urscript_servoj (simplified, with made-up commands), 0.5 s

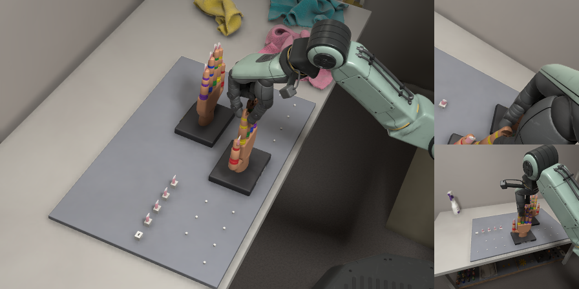R joints -10 1 129 -23 -97 28, 527 11 203, 2 -2 -100, 88 -47 2, 1, tips 18 41 148, 22 68 150, 8 54 76, -13 51 67. Torso joints 630. Base. Camera 524 1120 1154, 3 -73 -69, -98 -14 10
servoj([-0.1661, 0.0160, 2.2541, -0.3934, -1.7007, 0.4851])
rq_move(252)
set_thumb([0.018, 0.041, 0.148])
set_index([0.022, 0.068, 0.150])
set_middle([0.008, 0.054, 0.076])
set_ring([-0.013, 0.051, 0.067])
set_torso([0.630])
set_base([0.000, 0.000, 0.0000])

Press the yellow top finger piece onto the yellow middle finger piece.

servoj([-0.1667, 0.0203, 2.2549, -0.3948, -1.7138, 0.4804])
rq_move(250)
set_thumb([0.018, 0.040, 0.148])
set_index([0.022, 0.069, 0.149])
set_middle([0.008, 0.054, 0.077])
set_base([0.000, 0.000, 0.0001])
